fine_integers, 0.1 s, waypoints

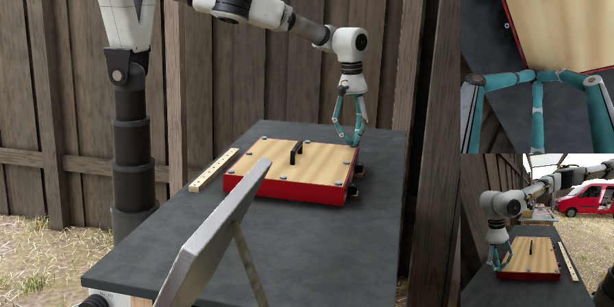R 693 91 76, 8 3 -100, -73 69 -4, 4, tips 0 -10 199, 5 3 198, -8 5 199. Base. Camera 888 -1497 521, -33 90 -30, 94 34 0
69269,9137,7570,-12098,28024,-26,445,0,-1045,19943,536,282,19765,-782,516,19907,0,0,0

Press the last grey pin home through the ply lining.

67773,8185,11067,-12135,28004,136,6850,0,-4111,19970,3535,2115,19979,-3536,2043,19938,-4,16,-1
